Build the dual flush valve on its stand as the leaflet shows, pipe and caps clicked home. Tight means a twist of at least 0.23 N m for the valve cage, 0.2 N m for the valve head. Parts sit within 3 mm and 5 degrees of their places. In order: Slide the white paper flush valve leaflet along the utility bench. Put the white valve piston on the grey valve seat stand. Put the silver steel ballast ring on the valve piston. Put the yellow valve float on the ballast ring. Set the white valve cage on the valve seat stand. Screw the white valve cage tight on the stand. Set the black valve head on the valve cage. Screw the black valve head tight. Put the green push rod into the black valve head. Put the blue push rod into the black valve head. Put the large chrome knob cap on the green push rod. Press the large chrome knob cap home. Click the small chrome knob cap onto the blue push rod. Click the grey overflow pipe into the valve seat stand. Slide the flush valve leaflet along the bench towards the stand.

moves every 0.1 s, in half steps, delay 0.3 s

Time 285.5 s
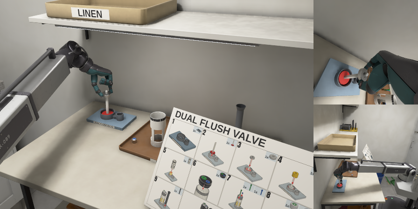C527 R442635545515598485576499565015t514523622i516572623m507532570r492528564l484531557e411589507

R507502493528500523500
R507504493527500524500
R505504494528500526500
R507504495529498524500
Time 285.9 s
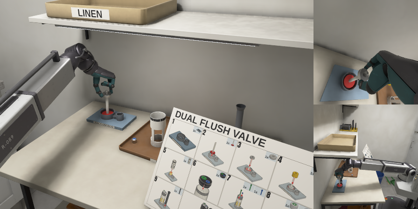C527 R442635545500600503576498565015t514523622i516572623m507532570r492528564l484531557e418589497

R507506495528498523500
R507518495524500519500
R506534497518500516500
R504556498510500509500
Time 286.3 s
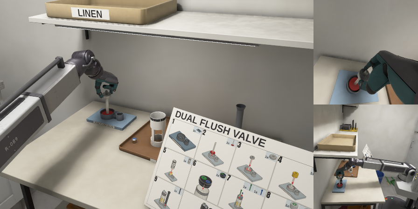C527 R442636544483596522576498565015t514523622i516572623m507532570r492528564l484531557e426593487

R504568498
R503564500
R503552500t500509498i500491499
R503538500t500504500i500497500r500500499l500500501
